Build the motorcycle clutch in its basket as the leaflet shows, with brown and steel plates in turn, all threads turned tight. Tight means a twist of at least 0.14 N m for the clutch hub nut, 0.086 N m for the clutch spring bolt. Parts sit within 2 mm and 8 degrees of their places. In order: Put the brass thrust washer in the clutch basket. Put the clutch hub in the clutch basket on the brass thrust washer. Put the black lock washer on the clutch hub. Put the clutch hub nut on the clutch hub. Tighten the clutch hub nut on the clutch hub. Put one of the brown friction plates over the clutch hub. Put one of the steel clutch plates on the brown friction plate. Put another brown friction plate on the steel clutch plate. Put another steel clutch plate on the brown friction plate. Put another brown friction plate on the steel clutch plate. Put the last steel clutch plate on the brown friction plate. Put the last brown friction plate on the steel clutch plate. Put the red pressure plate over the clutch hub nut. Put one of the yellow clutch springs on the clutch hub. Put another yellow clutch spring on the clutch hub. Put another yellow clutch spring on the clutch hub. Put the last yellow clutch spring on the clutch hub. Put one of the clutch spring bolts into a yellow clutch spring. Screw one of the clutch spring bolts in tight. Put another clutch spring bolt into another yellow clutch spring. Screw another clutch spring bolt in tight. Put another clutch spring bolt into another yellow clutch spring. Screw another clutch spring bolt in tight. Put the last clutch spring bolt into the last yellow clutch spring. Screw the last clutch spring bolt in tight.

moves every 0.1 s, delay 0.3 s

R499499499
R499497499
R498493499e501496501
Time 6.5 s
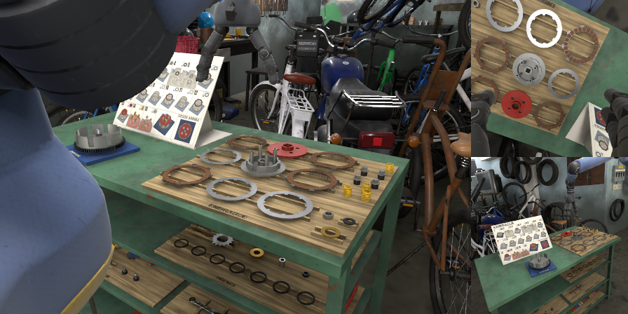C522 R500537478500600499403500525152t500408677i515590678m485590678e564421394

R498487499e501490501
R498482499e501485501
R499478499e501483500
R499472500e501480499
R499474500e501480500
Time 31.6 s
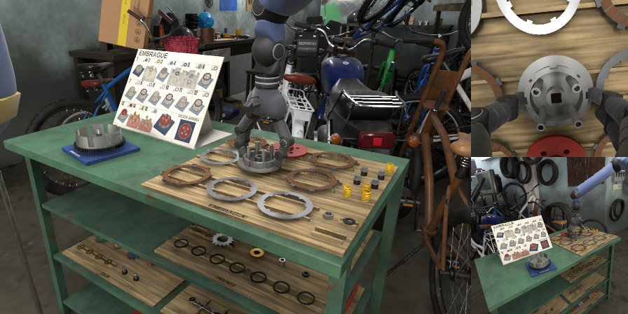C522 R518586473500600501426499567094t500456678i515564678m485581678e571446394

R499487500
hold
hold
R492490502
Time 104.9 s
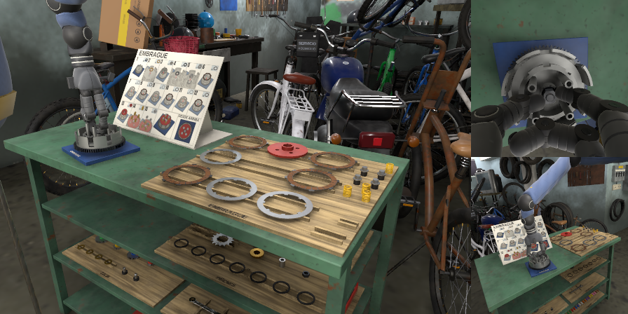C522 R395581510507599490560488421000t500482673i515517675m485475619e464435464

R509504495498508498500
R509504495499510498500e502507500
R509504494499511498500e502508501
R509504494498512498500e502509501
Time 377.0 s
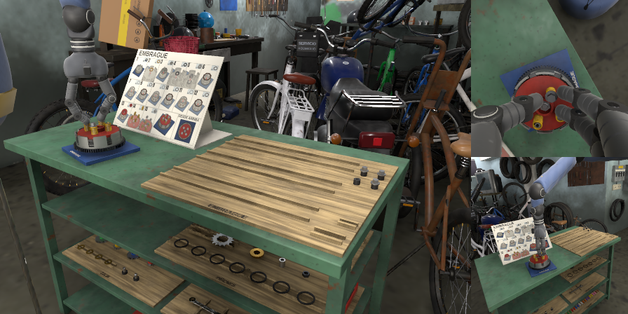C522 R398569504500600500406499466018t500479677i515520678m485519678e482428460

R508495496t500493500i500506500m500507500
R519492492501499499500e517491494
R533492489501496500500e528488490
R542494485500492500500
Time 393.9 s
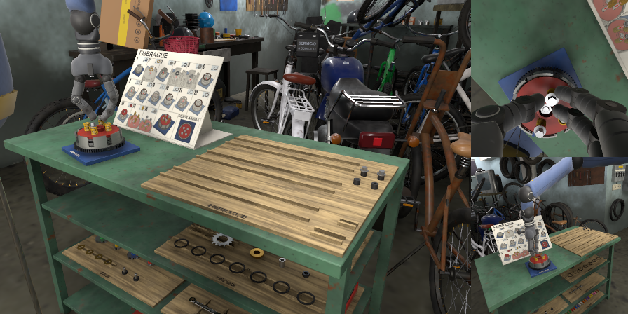C522 R396572519500600500597500525010t500483676i515516678m485515678e476438463

R498499499t500501500i500499500m500498499
Rt500503498i500496498m500496498
R498499500501510500500t500503498i500494498
R498500500501527500500t500504498m500495498
R498500500500541501500
R499500501500549501500
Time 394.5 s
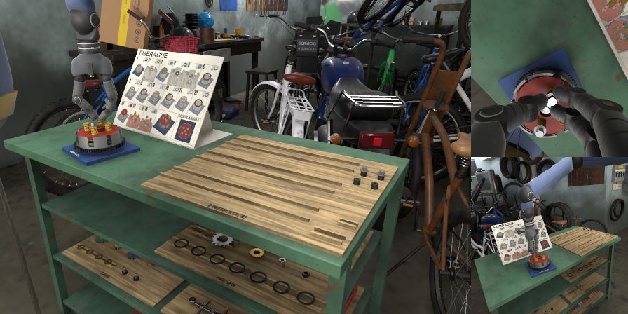C522 R396572519500600500597500524003t500486676i515513678m485511678e476438463

R500501501500552500500t500503499m500496499
R500501501500553500500t500504499i500497499m500496499
R500501500500554500500i500497499
R500501500500554500500t500505498i500496499m500496499e502520499
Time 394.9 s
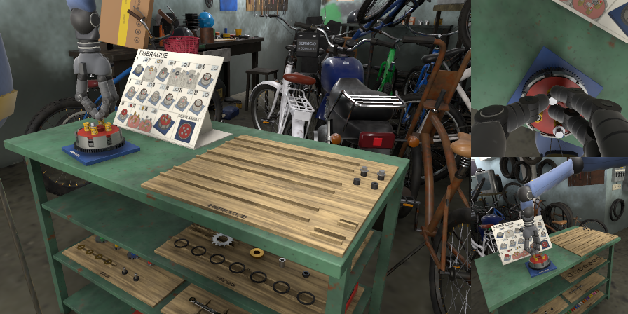C522 R396572519500600500594500465000t500488675i515510677m485509677e479444462

R500501500500554500500
R501501500500553500500
R501501499500552500500
R501501499500551500500
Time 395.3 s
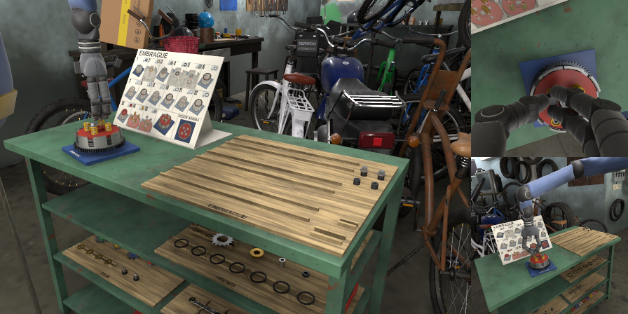C522 R396571520500600500543500410000t500488675i515510677m485508677e481453462

R501501498501551500500
R501502498501551500500
R501502497500551500500
R501502497500551500500e500516498
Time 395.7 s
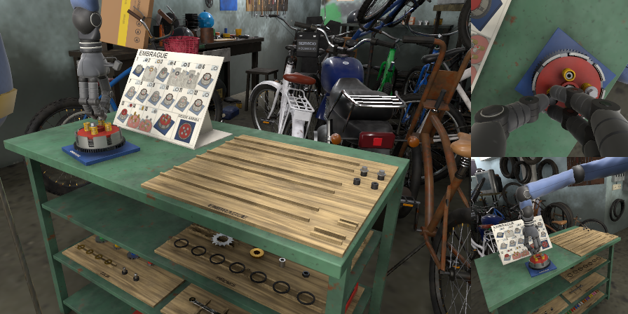C522 R397571520500600499471500404000t500488675i515510677m485508677e483460461

R500502497500550500500
R500501497500550500500e501510498
R500501497500549500500e500506499
R500502497500549500500e499503500
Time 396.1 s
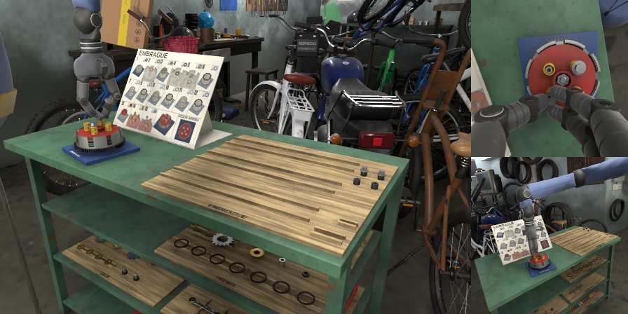C522 R398572520500600500414500449000t500487675i515509677m485507677e484467460

R499502496500549500500e499503500
R499502496500549500500e499503500
R499502496500549500500e499502500
R498502497500549500500e498503500
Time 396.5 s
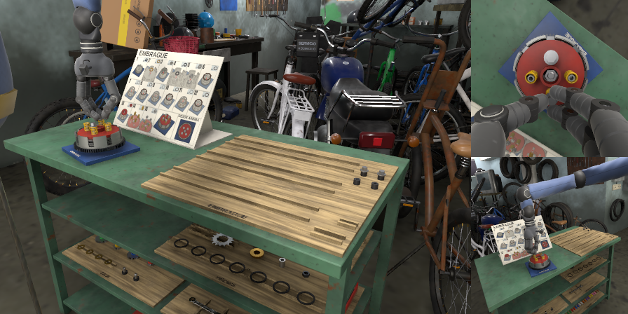C522 R398572519500600500401500517000t500487675i515509677m485507677e485469459

R498502497499549500500e497503500
R498502497499549500500e497503500
R497502497500549500500e497504500
R497502497500549500500e498503500
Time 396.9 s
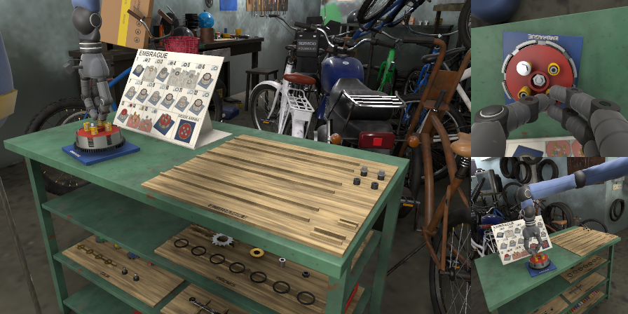C522 R398572519500600501436499577000t500488675i515509677m485508677e485469459

R497502498500549500500e497503500
R497502499499548501500e498502500
R498502500499536501500
R498502500500518500500
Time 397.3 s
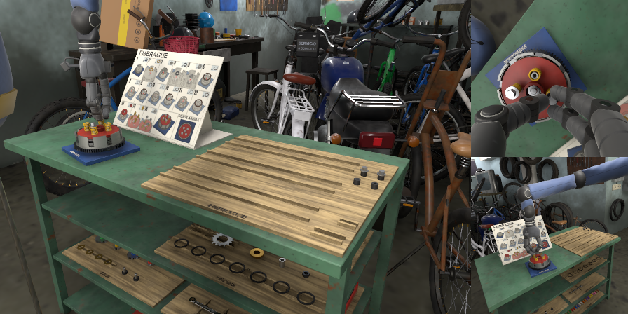C522 R397572518500600500501500600000t500488675i515510677m485508677e485469459

R499502500500505500500
hold
hold
Rt500504499i500498499m500498499
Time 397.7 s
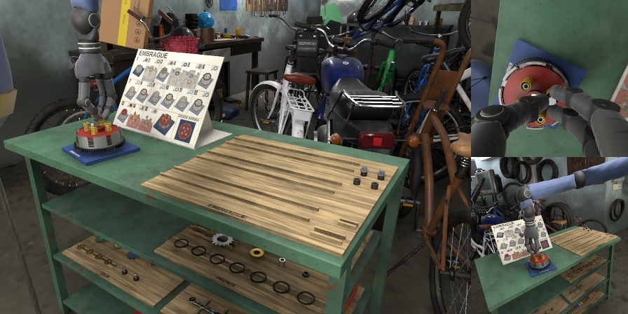C522 R397572518500600500541500591000t500488675i515510677m485508677e484469459

Rt500498500i500503500m500504500
Rt500493501i500508501m500510501
Rt500492501i500510501m500512501
Rt500493501i500510502m500513502
R499499499i500505501
Rt500499500i500501500m500502500
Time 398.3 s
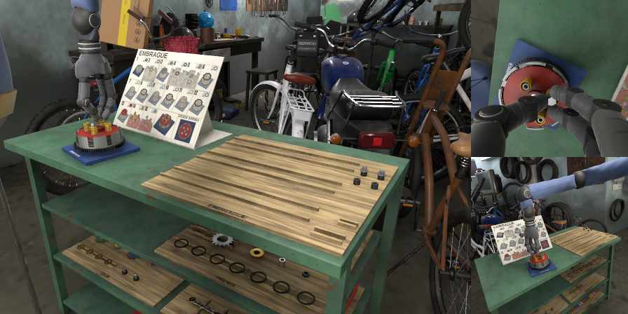C522 R397572518500600500541500591002t500485676i515511676m485509676e484470459

Rm500499500
R499497499
R499495500
R499493498500489499500e497486503
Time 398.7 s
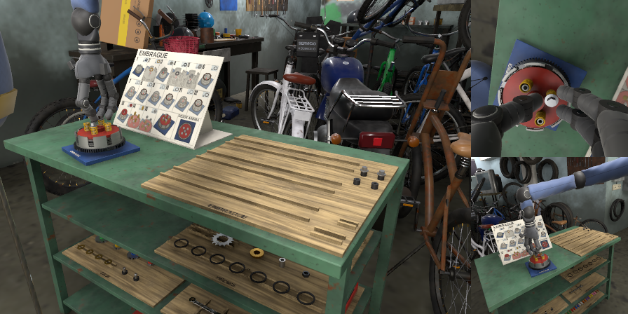C522 R396572519499600500541500591019t500479677i515520678m485521678e484470459

R500494497500471499500e499479503
R500495498500457500500e501480502
R501498499500452500500e498485503
R501498500500450500500
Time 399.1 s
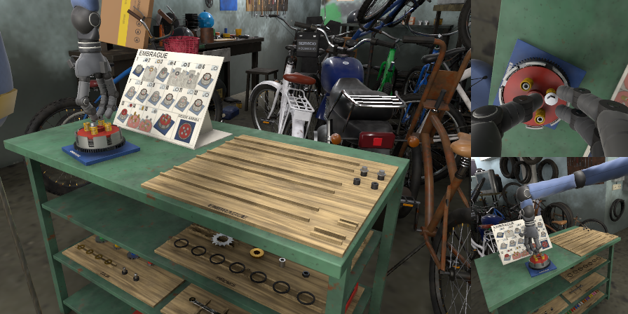C522 R397571518500600500536500593018t500479677i515519678m485520678e484467459

R500498500500449500500
R500499501500449500500
R500499500500449499500e495484502
R500499500500449499500
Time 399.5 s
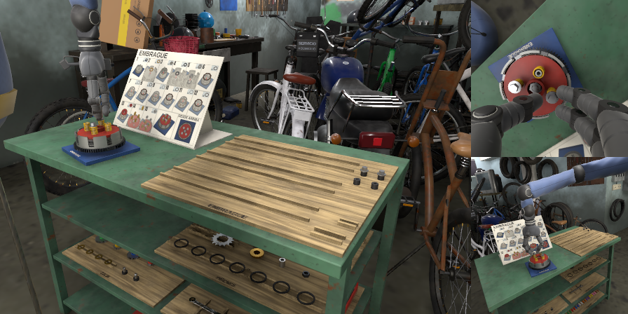C522 R397570518500600500471500596018t500479677i515519678m485520678e484459460

R500498501500450500500e494482503
R500499501500450500500
R499498502500449500500
R499498501500448499500e491481503
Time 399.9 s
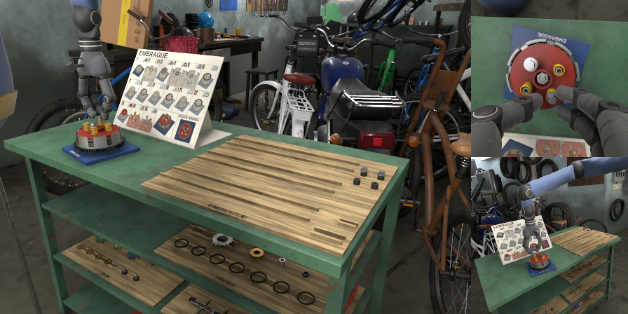C522 R398570518500600500414500551018t500479677i515519678m485520678e483452461

R499498501500448499500
R498499501500447500500e489479501
R497500500500447500500
R498497500500447500500
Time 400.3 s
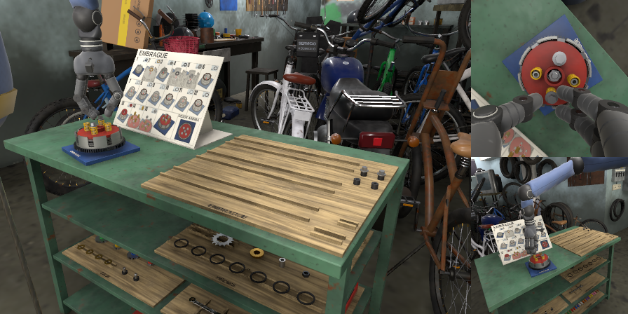C522 R398570519500600500402500479018t500479677i515519678m485520678e481444462

R498496500500447500500e486477501
R498499500500447500500
R496499500501446500500
R497499499501445500500
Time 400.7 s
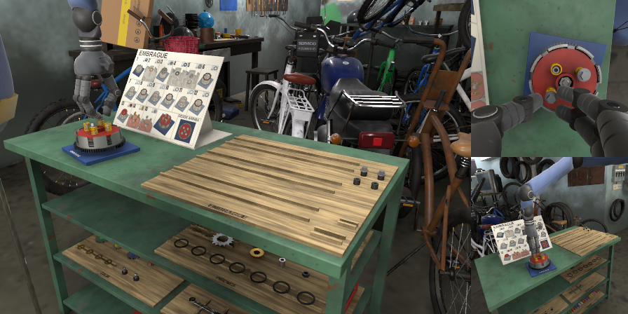C522 R397570520500600500444500417018t500479677i515519678m485520678e476435462

R497498499500445499500e479477499
R497498498500445499500
R497498498500444500500
R498498498500442500500e478477497
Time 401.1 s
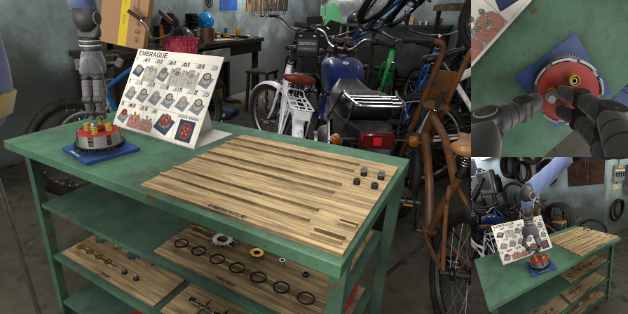C522 R397570520500600500520500402018t500479677i515519678m485520678e470425462

R499499498500442500500
R498499498500442500500
R499500497500442500500
R499501497500442500500
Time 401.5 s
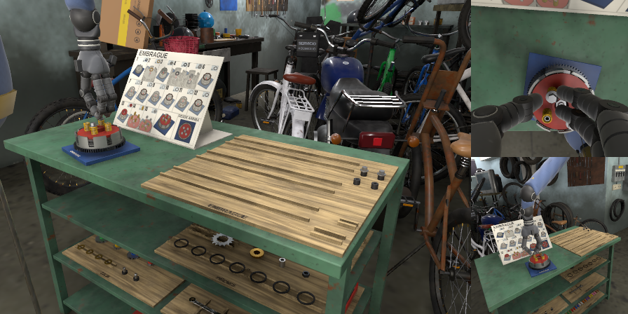C522 R396570519500600500585500447018t500479677i515519678m485520678e461414461

R499502497501444500500
R500503498501447500500e480493498
R501502498500453500500e492500500
R501501498500469500500e499505502
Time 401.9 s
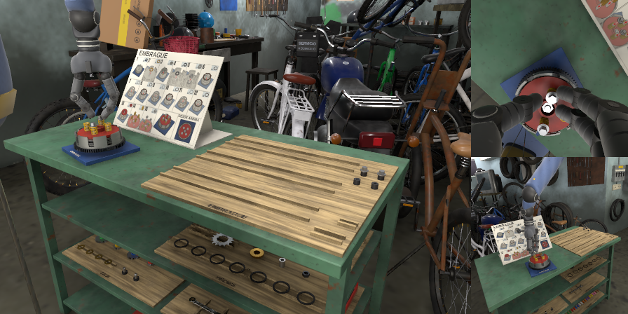C522 R396571519500600500596500529018t500479677i515519678m485520678e450405459

R500500499
R500499499500498500500
R499499499
Rt500503500i500497500m500497500
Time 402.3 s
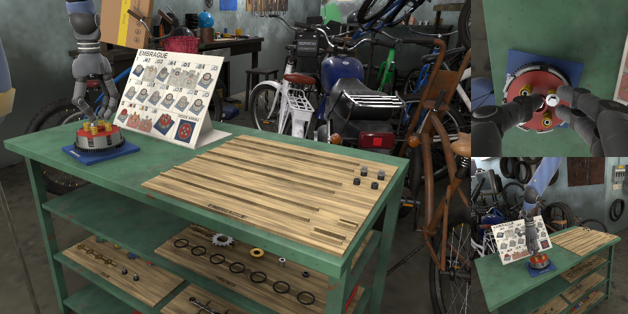C522 R396572518500600500559500581018t500479677i515519678m485520678e445403458

Rt500505500i500496500m500495500
Ri500496500
Rt500505500i500496500m500495500
Rt500505500i500496500m500495500
